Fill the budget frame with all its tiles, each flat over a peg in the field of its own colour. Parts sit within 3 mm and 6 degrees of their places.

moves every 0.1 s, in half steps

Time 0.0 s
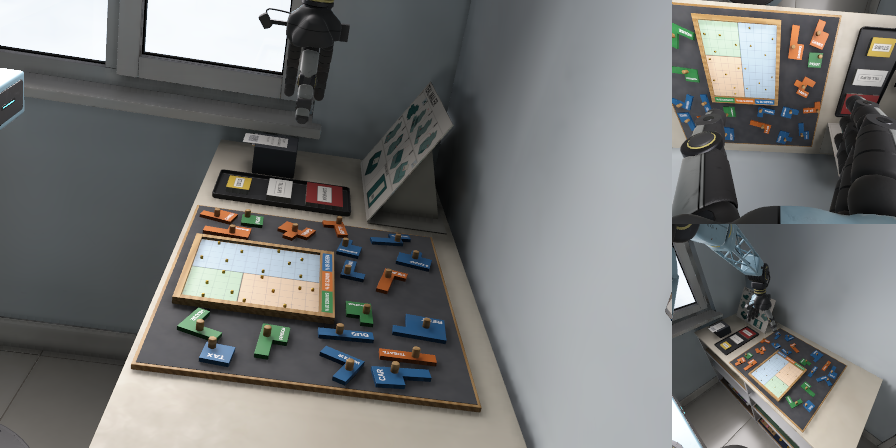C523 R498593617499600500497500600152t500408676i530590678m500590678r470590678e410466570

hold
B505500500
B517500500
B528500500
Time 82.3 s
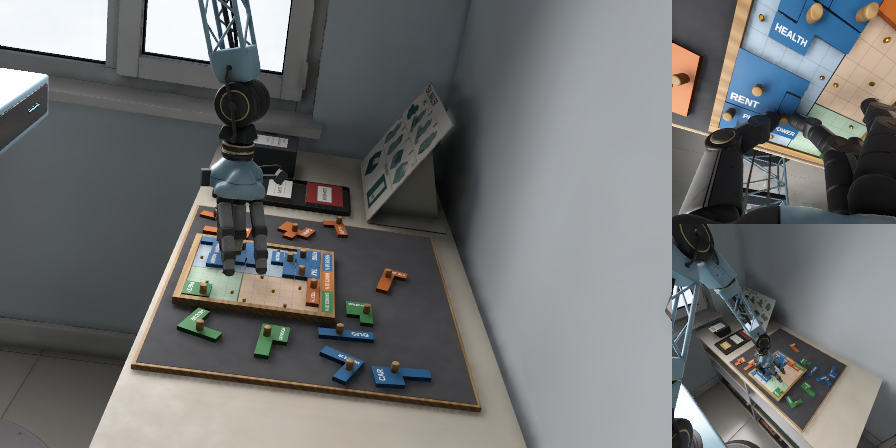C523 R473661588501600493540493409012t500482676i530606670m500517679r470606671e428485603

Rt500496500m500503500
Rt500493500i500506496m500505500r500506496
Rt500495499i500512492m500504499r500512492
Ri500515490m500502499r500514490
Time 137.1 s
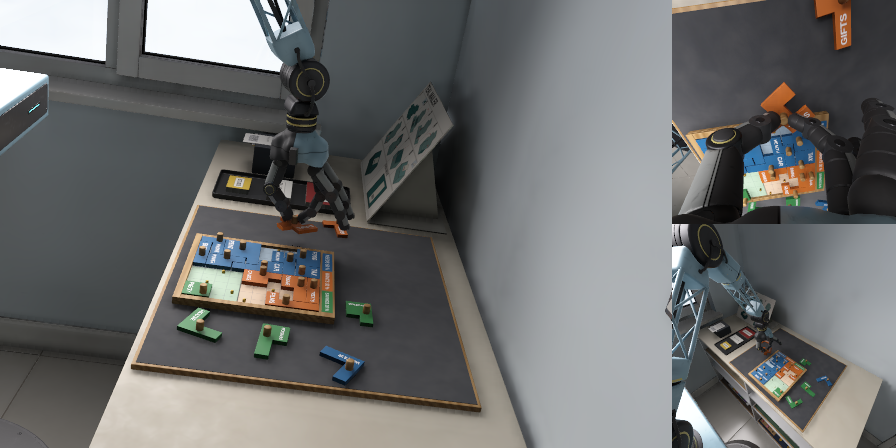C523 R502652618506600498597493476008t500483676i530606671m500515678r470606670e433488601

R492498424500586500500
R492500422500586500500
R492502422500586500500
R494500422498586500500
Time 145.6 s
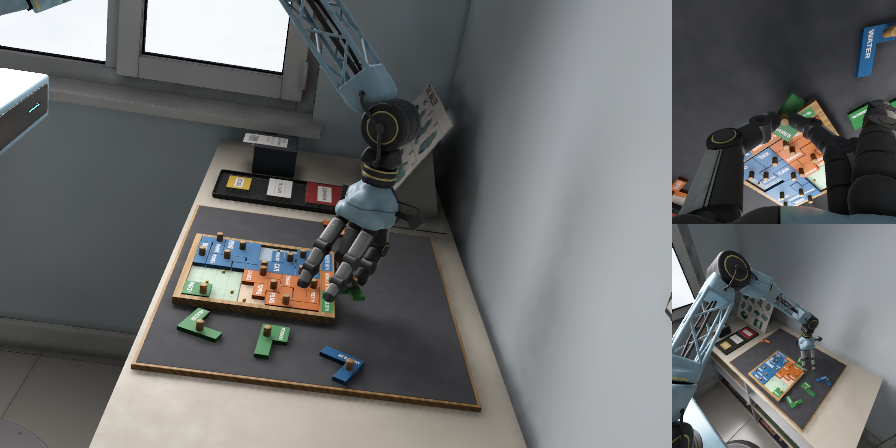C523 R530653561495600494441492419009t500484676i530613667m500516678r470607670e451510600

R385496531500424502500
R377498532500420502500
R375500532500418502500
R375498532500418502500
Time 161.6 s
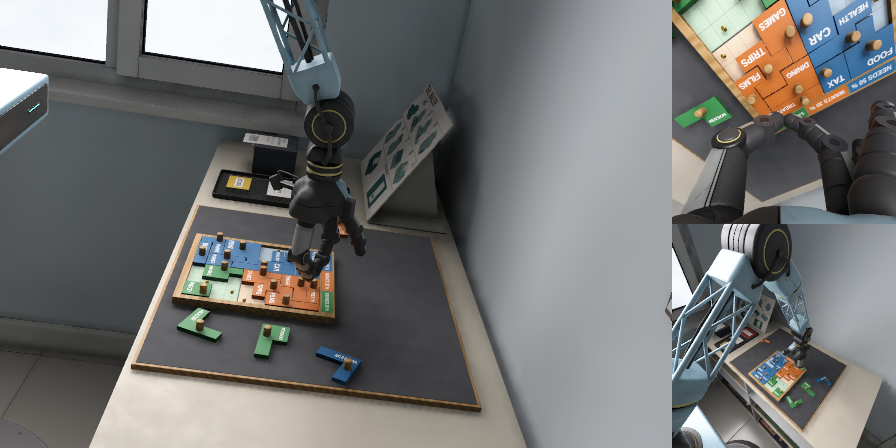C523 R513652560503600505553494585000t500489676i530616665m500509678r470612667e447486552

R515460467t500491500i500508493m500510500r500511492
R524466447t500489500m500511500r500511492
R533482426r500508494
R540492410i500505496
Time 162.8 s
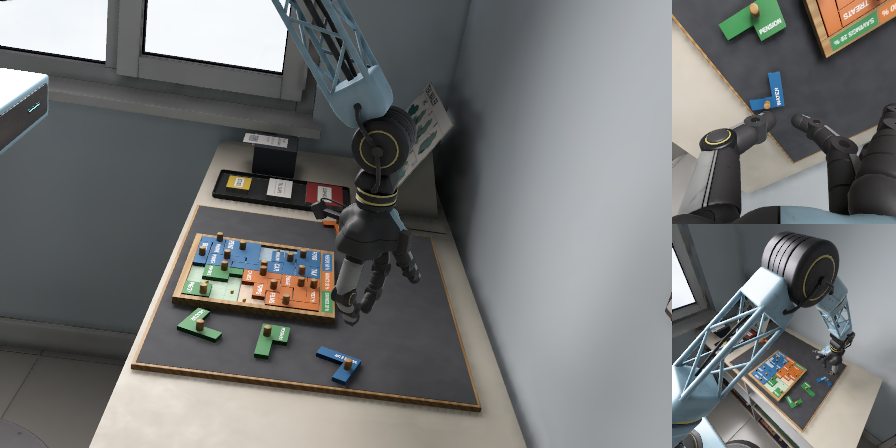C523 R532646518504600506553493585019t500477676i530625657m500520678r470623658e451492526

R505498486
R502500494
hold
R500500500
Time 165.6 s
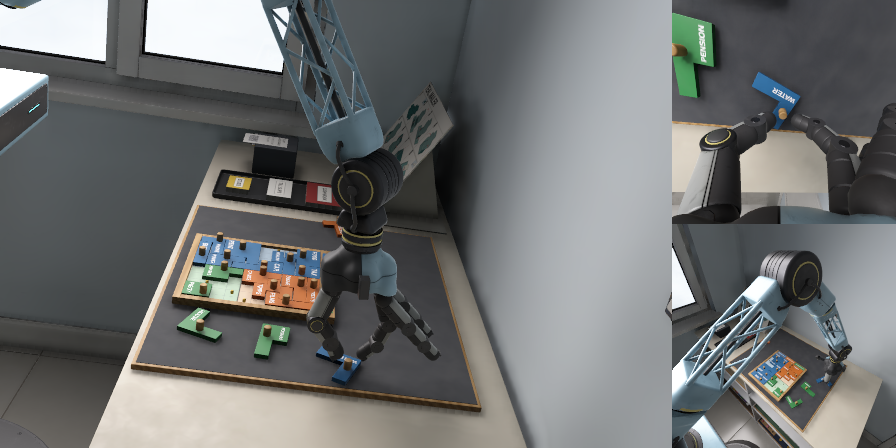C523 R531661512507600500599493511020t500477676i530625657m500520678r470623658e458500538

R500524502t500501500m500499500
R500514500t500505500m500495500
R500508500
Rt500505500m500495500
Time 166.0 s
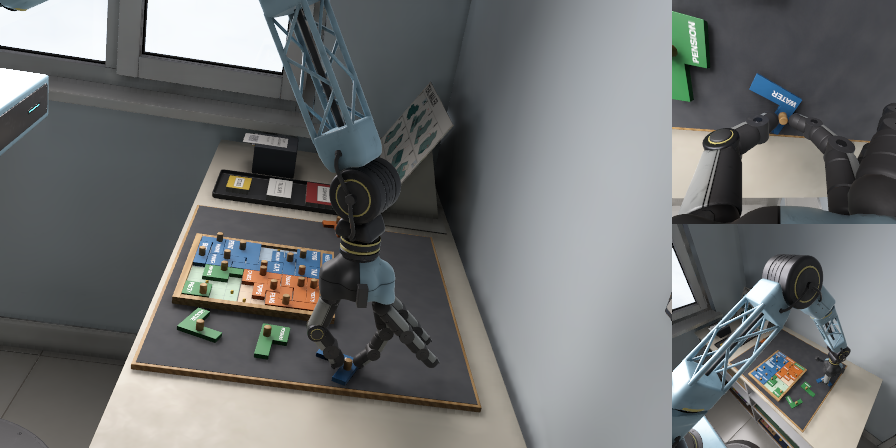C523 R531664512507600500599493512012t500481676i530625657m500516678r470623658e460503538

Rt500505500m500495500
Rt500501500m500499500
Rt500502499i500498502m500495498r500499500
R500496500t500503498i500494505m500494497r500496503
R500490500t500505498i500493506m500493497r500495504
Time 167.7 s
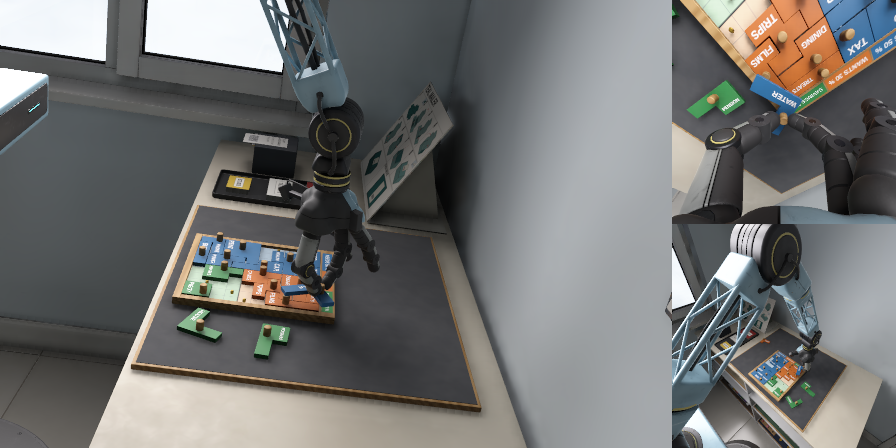C523 R516652552505600505557493582009t500483676i530606670m500515678r470609669e448487547

R454500626498424502500r500496502
R456498626500426502500
R456500624500426502500
R456500624500426502500
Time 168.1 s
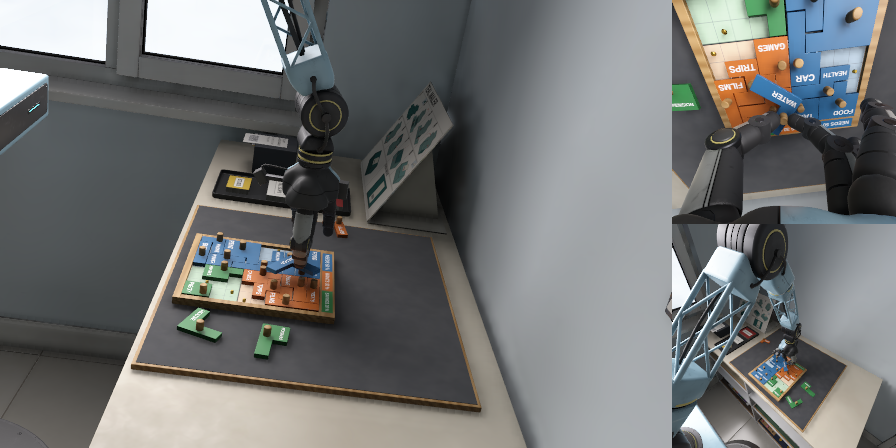C523 R506652578501600505507494600009t500483676i530605671m500515678r470605670e447485555

R457500618500430502500
R461500606502436502500
R470502583502448500500e499506532
R477506565500462500500e501508530
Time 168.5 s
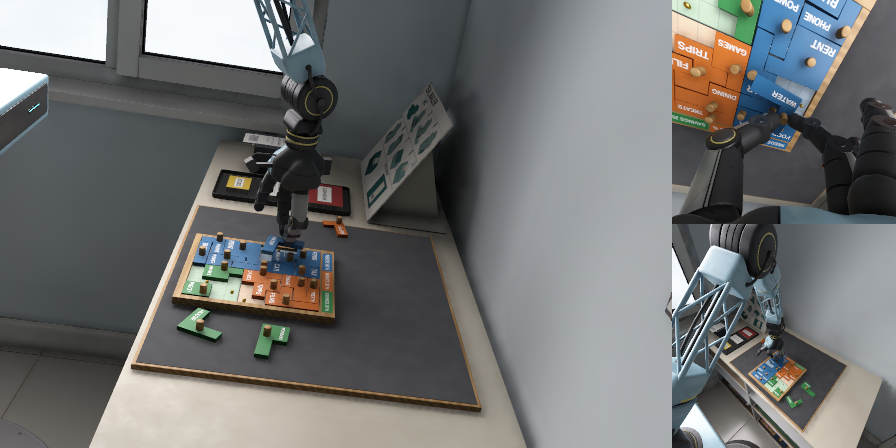C523 R498653599498600505462494592009t500483676i530605671m500515678r470605671e446486563

R484512545500476500500e507512522
R491518524502486502500e511514512
R496516508502494502500e510512506
R498510504500498500500e506506502
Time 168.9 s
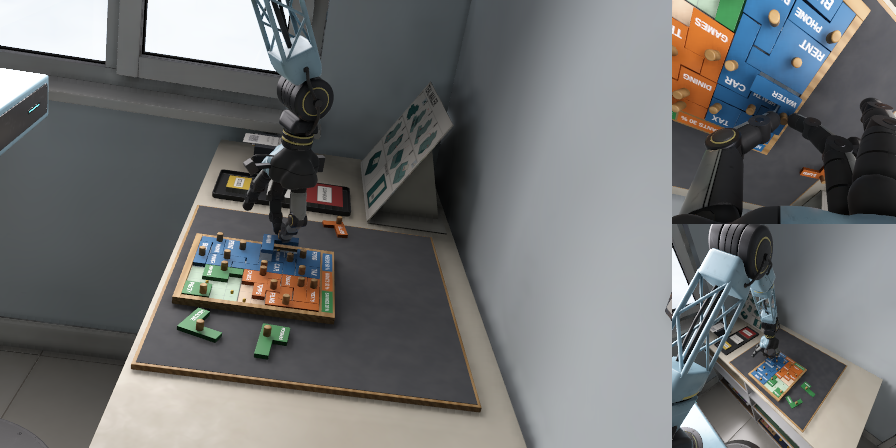C523 R496656605496600505451494587009t500483676i530605671m500515678r470605671e448488566

hold
hold
hold
hold
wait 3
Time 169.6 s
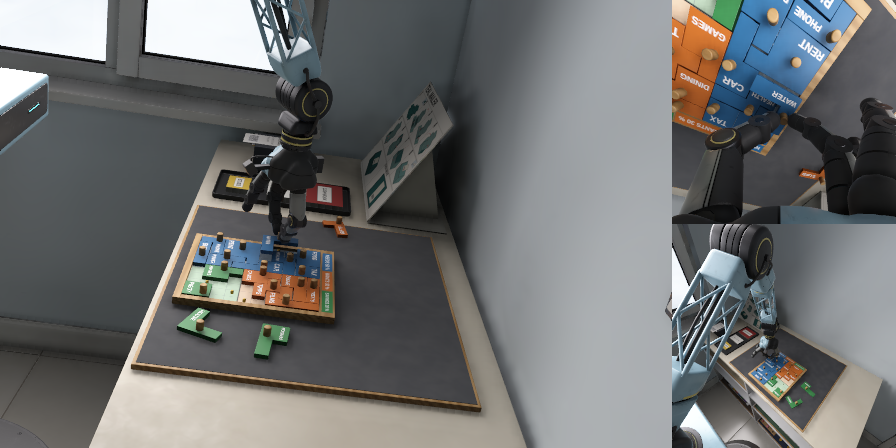C523 R496656606497600505451494587009t500483676i530605671m500515678r470605671e448489566

R500506500498500502500
R500514502498502502500
R500518502
R500514500
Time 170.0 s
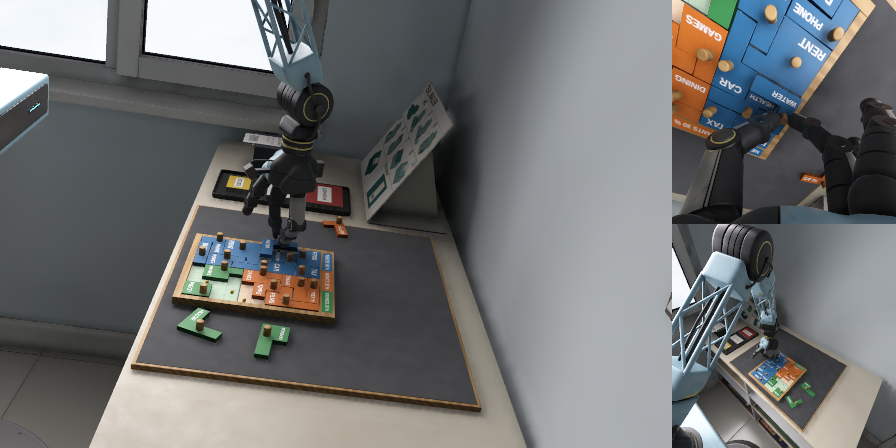C523 R496659606496600504452494587009t500483676i530605671m500515678r470605671e449490567

R498510498
R500510500
R500508500
R500506500t500503499m500496499
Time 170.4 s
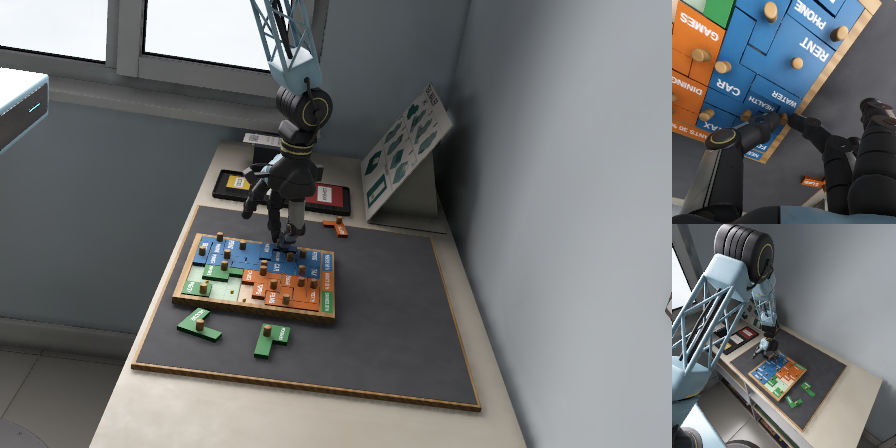C523 R496661606496600504452494587009t500483676i530605671m500515678r470605671e451492568

R500504500t500501500m500498500
R500504500t500499500m500501500
hold
Rt500499500
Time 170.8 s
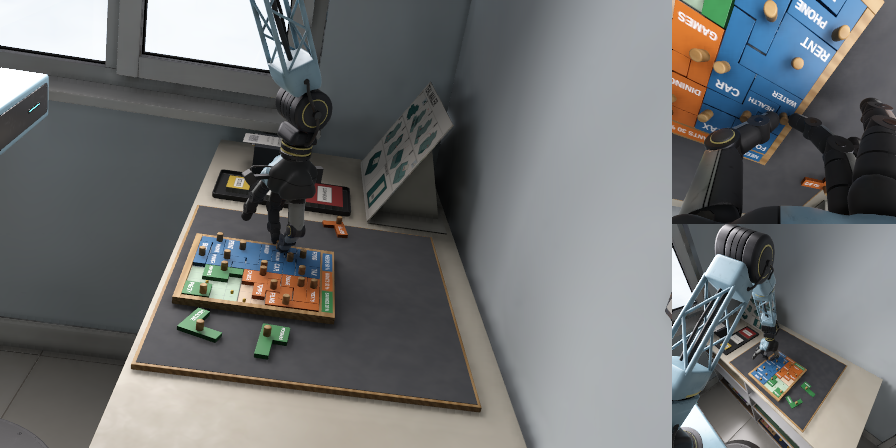C523 R496661606496600504452494587011t500481676i530605671m500516678r470605671e451492568

Rt500499500m500501500
Rt500497500m500503500
Rt500496500m500504500
Ri500506496r500506496
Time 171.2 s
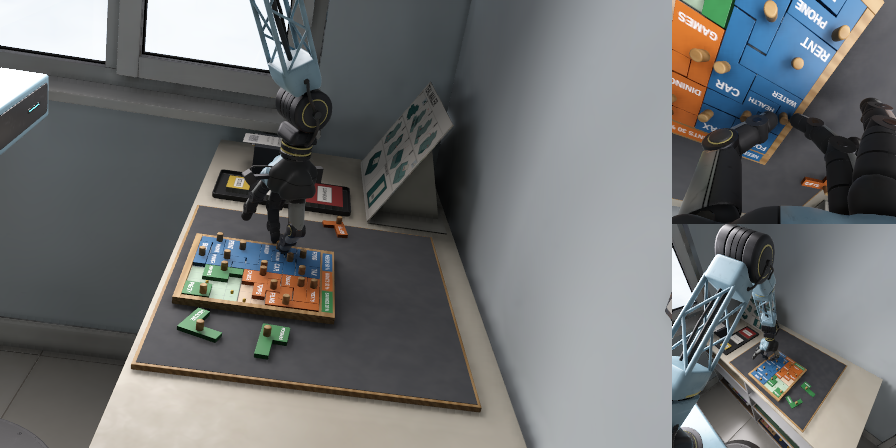C523 R496661606496600504452494587017t500479676i530605671m500519678r470605670e451492568

Ri500512491r500512493
R500492500i500515490r500515490
R500484500i500512491r500511491
R500472500i500508494r500506495
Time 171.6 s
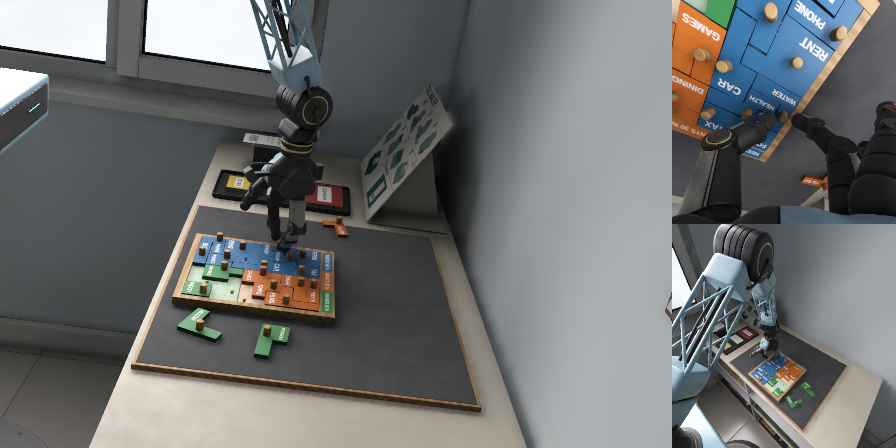C523 R496659606496600504452494587020t500477676i530621660m500520678r470618662e450491568

R500468500i500505496
R504470508498496500500
R511480520500488500500r500503497
R526490543500476502500r500502498
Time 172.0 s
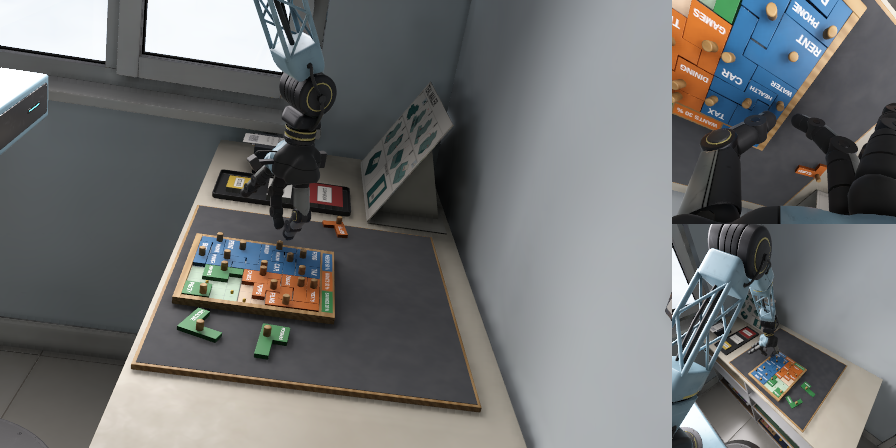C523 R498654609496600504447495585020t500477676i530625657m500520678r470622659e448488567

R541496562500462502500r500502498
R556500588500450502500r500504496
R563500603500440500500
R569500609502436500500
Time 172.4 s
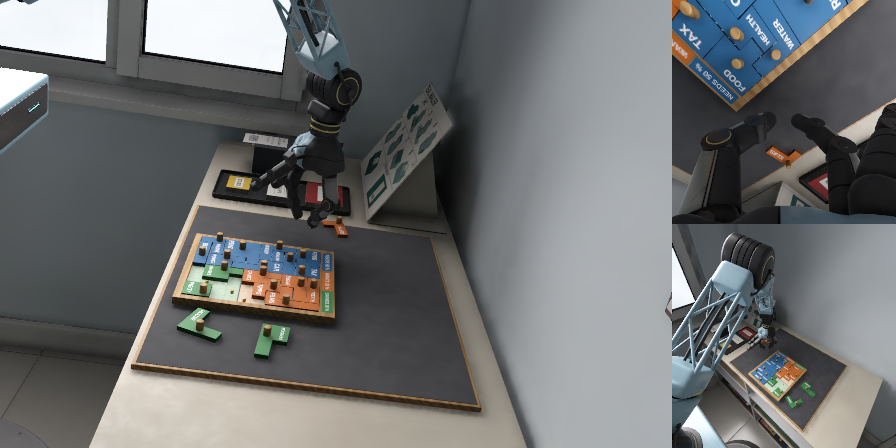C523 R509654626493600502420494560020t500477676i530625657m500520678r470622659e454498571

R569500609502436500500e538574540
R567500603502440500500
R561500597502444498500
R550508580504454498500
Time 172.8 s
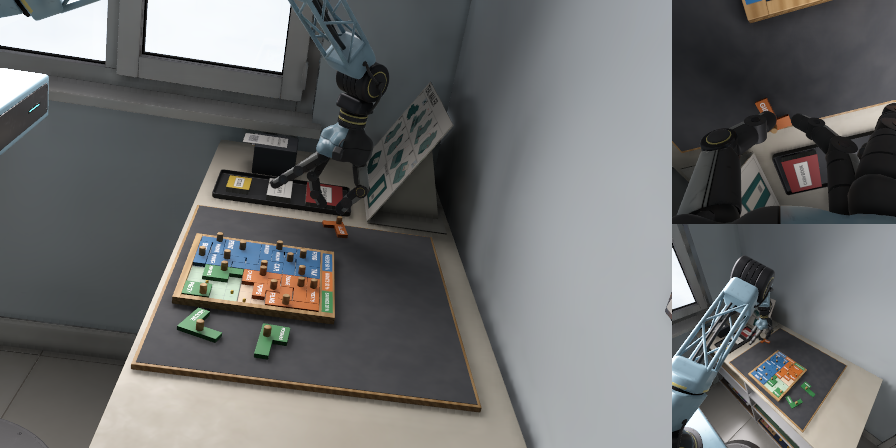C523 R522654647492600500403492522020t500477676i530625657m500520678r470622659e462513579

R537520560504464498500
R526524539502476498500
R515520525500486498500
R507510514
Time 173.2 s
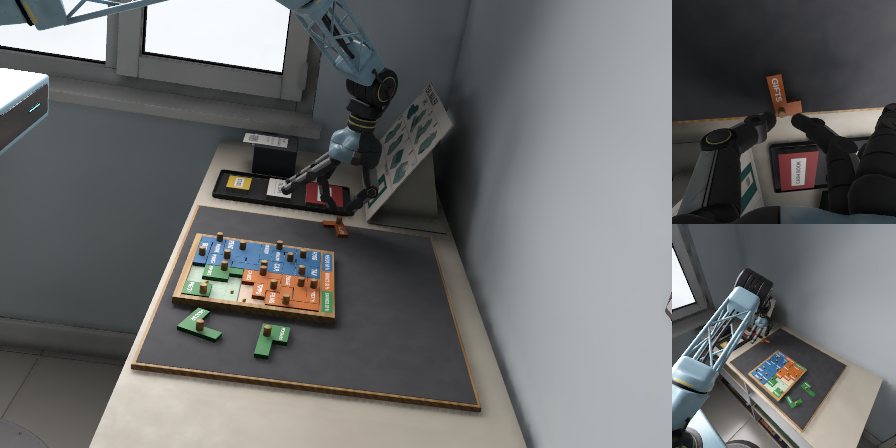C523 R527658655492600499401492506020t500477676i530625657m500520678r470622659e465524584

R502504506502498500500
hold
hold
hold
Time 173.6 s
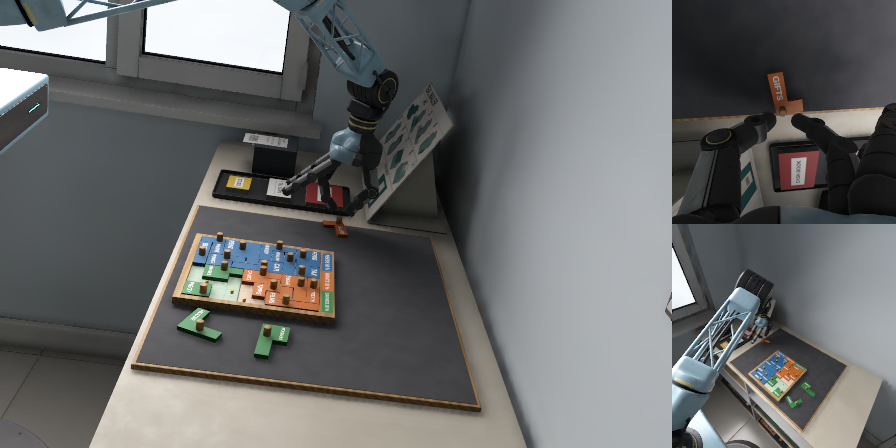C523 R527658655492600500400492506020t500477676i530625657m500520678r470622659e466525584

hold
hold
R500514500
R500526502
R500532500
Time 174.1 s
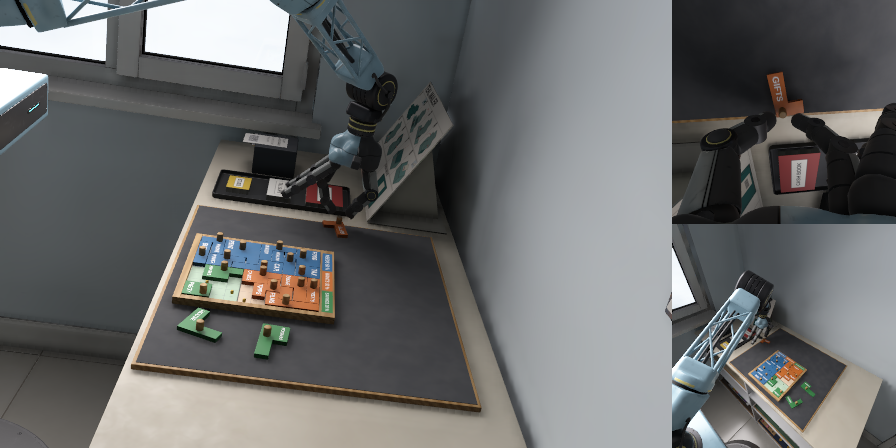C523 R527661655492600500400492506020t500477676i530625657m500520678r470622659e466527585

R500524500t500503500m500498500r500503498
R500514498t500506500m500494500
R500508500
Rt500506500m500494500
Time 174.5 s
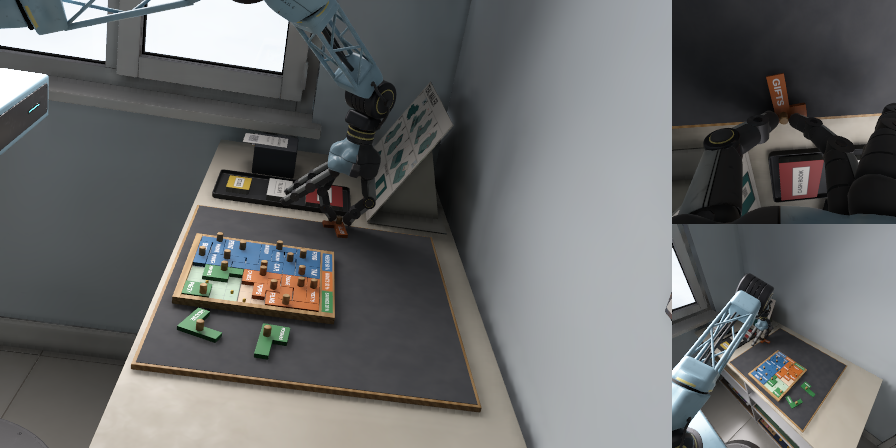C523 R527664655492600500400492506011t500481676i530625657m500516678r470624657e467529585

Rt500503500m500498500
Rt500503499i500499501m500495498r500498501
Rt500504498i500495504m500493497r500493506
R500494500t500506498i500493506m500491497r500493506
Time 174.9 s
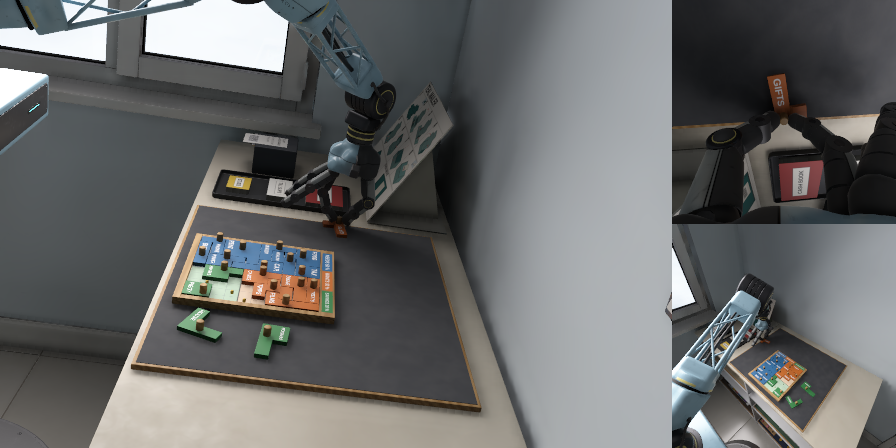C523 R527665655492600500400492506009t500483676i530621660m500515678r470621660e467529585

R500488500i500493506m500492497r500493505
R500474500t500505498i500492506r500492506
R498464498500502500500i500495504r500492505
R496454490500508500500
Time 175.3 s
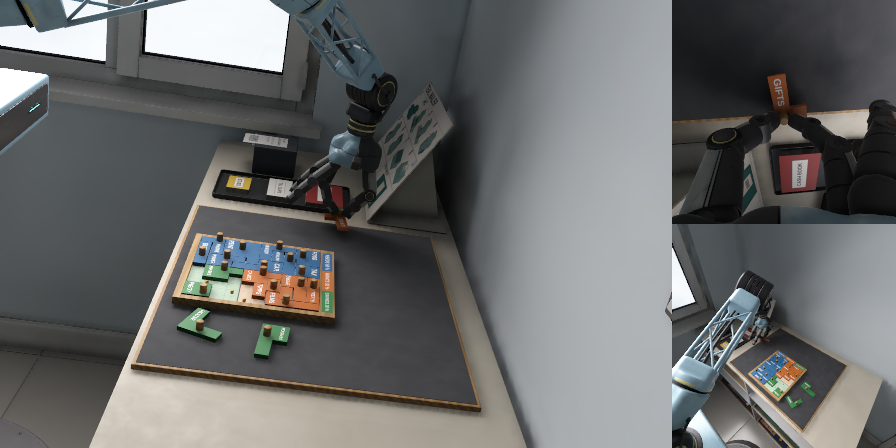C523 R527659655492600501401492507008t500483676i530614666m500515678r470611667e466526585

R491454478500518500500i500497502r500494504
R484462461500534500500i500499500
R475476445500550500500
R471490427500566502500i500497501r500498502
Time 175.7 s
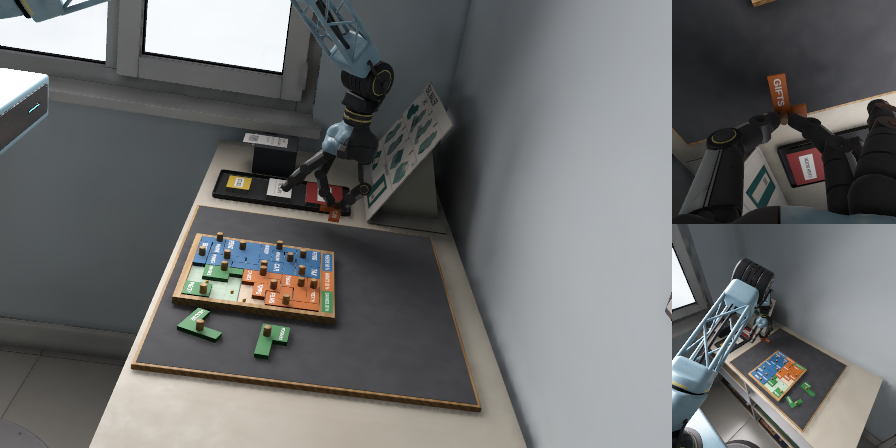C523 R523653647494600502406493534008t500483676i530612667m500515678r470607670e463515580

R468496415500576502500i500494504
R464500410500580502500
R462500410500582502500
R462500410500582502500
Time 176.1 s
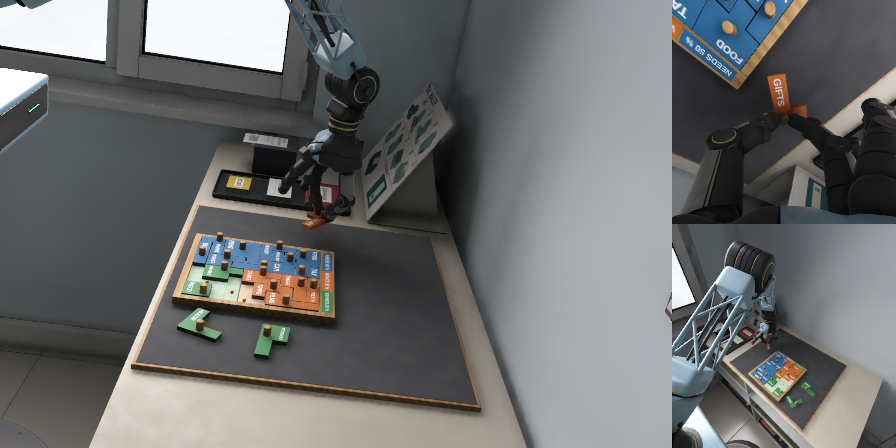C523 R516653629495600506439492579008t500483676i530606671m500515678r470606671e457502573

R464500410498582502500
R462498410498580502500e464448492
R462498412500580502500e464452494
R462498410500580502500
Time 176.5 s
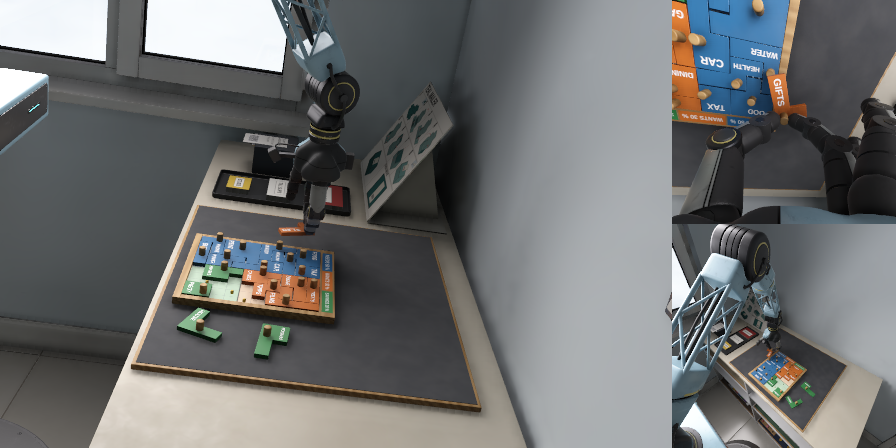C523 R509652611499600508492492599008t500483676i530606671m500515678r470606671e450492571

R462500410498582502500
R464500410498582502500
R464500412498580502500
R464500410498580502500
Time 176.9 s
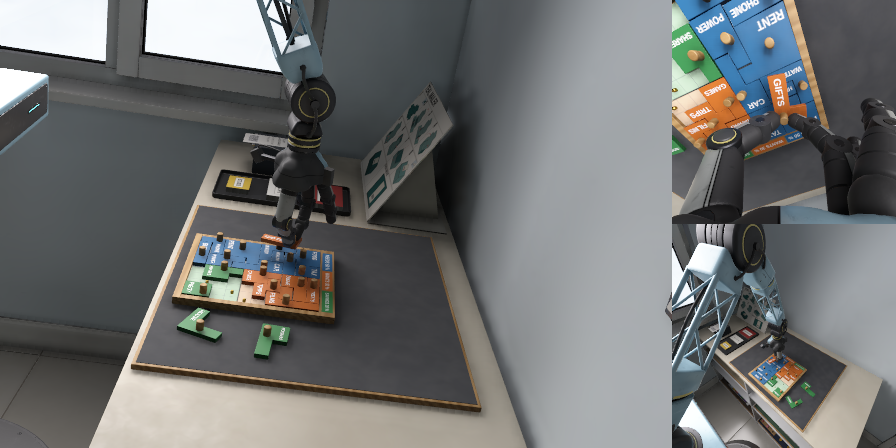C523 R501652592502600507548493588008t500483676i530606671m500515678r470606671e444484569

R462500412498580500500
R462500412498580500500
R462500412498580502500
R464500412498582502500
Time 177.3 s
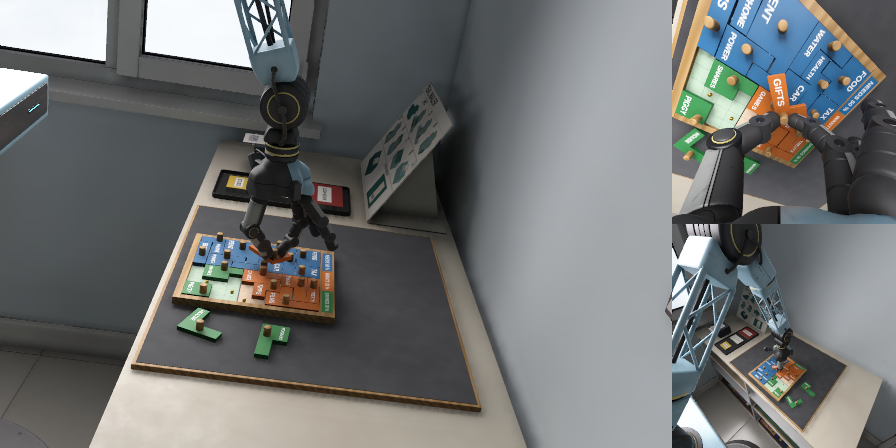C523 R494652574505600504588494548008t500483676i530606671m500515678r470606671e439480567

R464500414498580500500
R464500418498574500500
R469500425498568500500
R475502439498556502500
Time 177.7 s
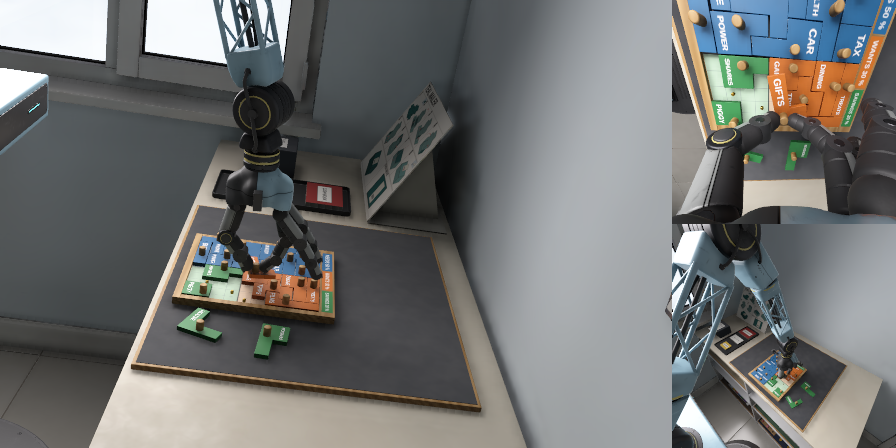C523 R487652558506600500600494498008t500483676i530606671m500515678r470606671e437477565

R480506455498542502500
R489514470498526500500
R493518482498516500500
R496516492
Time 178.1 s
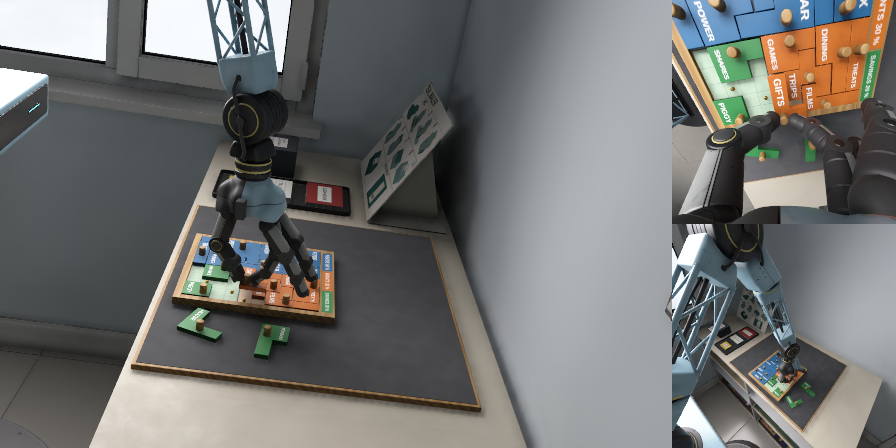C523 R485655552505600498598494480008t500483676i530606671m500515678r470606671e438478565

hold
R500504498500500500500
hold
hold
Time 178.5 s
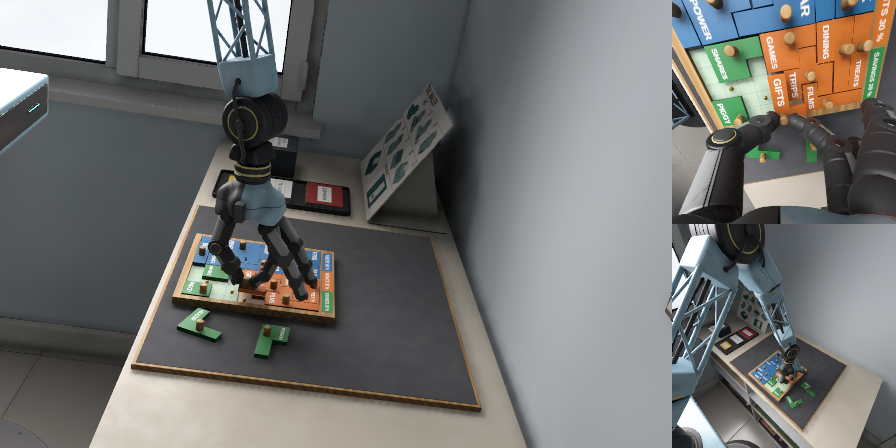C523 R485656552505600498598494479008t500483676i530606671m500515678r470606671e439479565

hold
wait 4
R498506500
R498514500500496498500
R500516500
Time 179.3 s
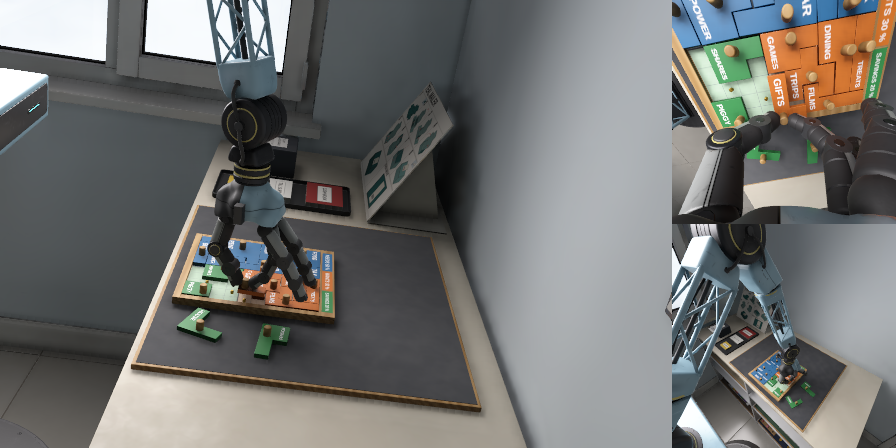C523 R485657552506600498598494480008t500483676i530606671m500515678r470606671e440480564

R500514498
R500510500
R500510500
R502508500
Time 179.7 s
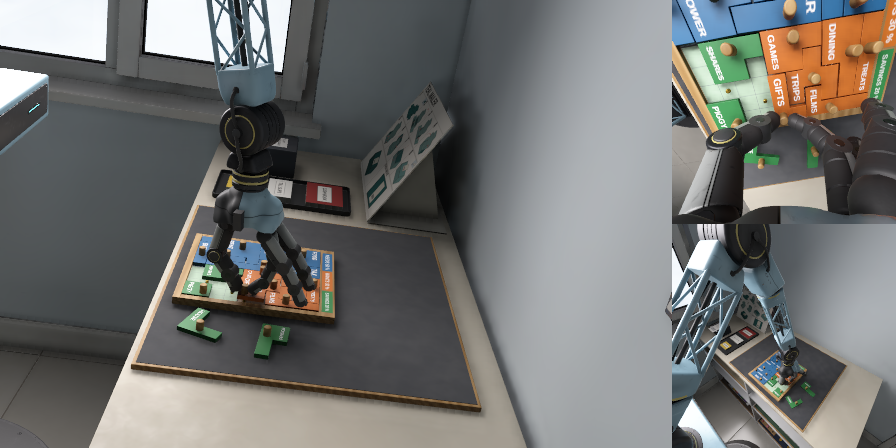C523 R485660552506600498598494481008t500483676i530606671m500515678r470606671e442481563

R502508500t500503499i500499500m500494498r500500499
Rt500501499i500499500m500498499r500500499
R500502500t500499500i500501500m500501500r500501500
Ri500501500r500501500
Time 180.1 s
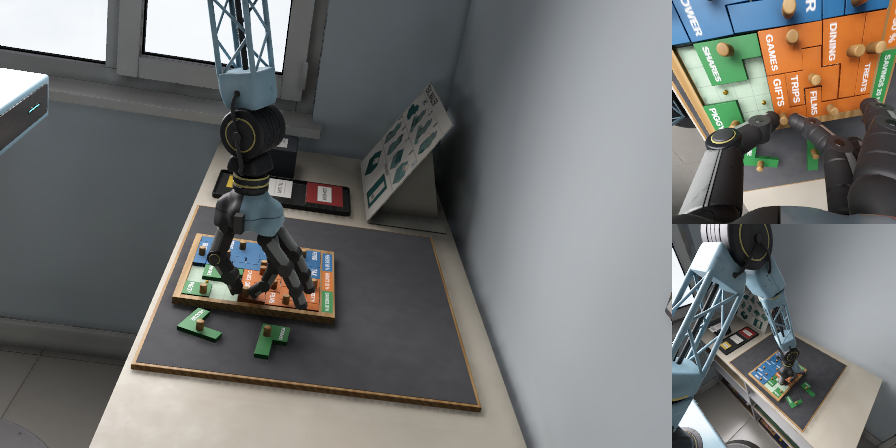C523 R485661552506600498598494481010t500482676i530606671m500516679r470606671e443482563

Rt500499500m500501500
Rt500499500m500501500
Rt500497500m500503500
Rt500495500i500506496m500504500r500506496
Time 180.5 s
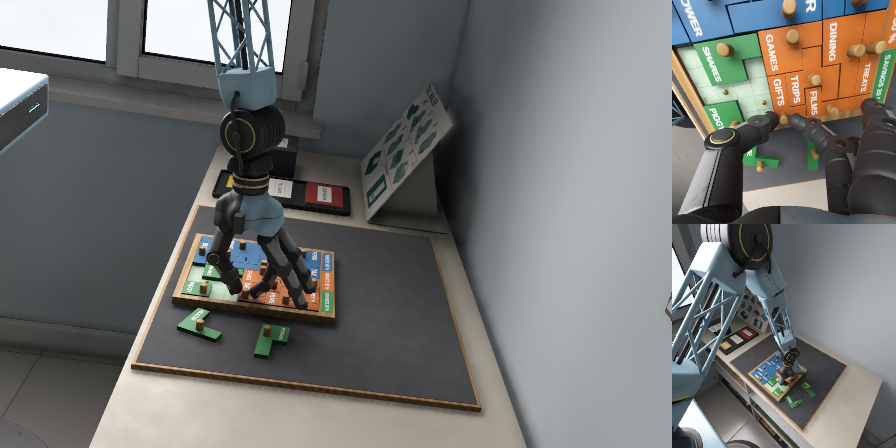C523 R485661552506600498598494481013t500481676i530606671m500518679r470606671e443482563

Rt500496500i500512491r500512492
Ri500513490m500502499r500514490
R500498500i500512491r500511491
R500490500i500508494r500507494
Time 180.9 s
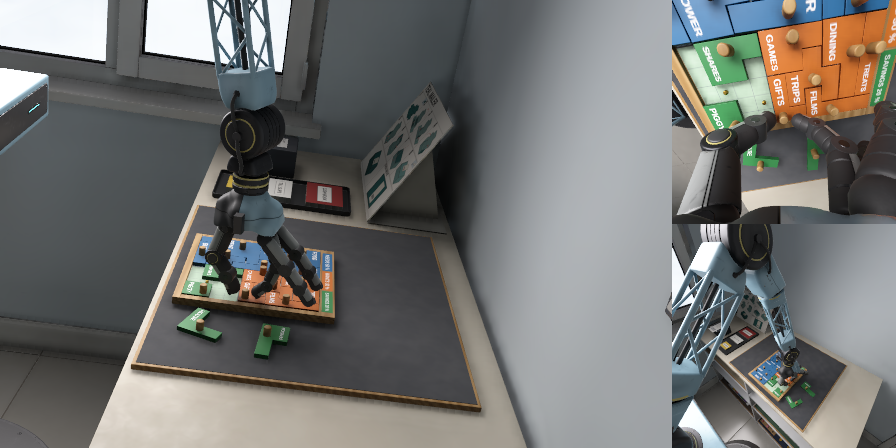C523 R485661552506600498598494481020t500477676i530620661m500521678r470619662e443482563

R500480500r500505496
R498470500i500502498
R500468498500498500500i500501499r500501499
R502474494500490500500
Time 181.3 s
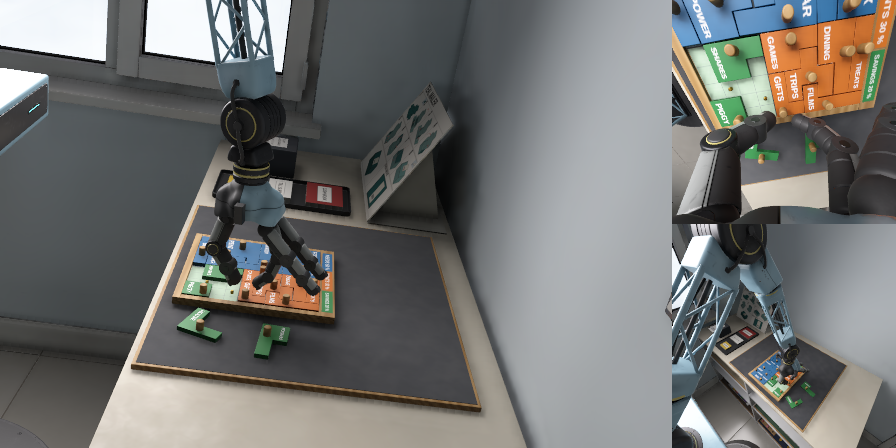C523 R485656552507600498598493482020t500477676i530623658m500521678r470623658e439479564

R505484488500478500500i500502498r500502498e492490490
R511492479500462500500e501496470
R517496471500446500500
R518500461500430500500
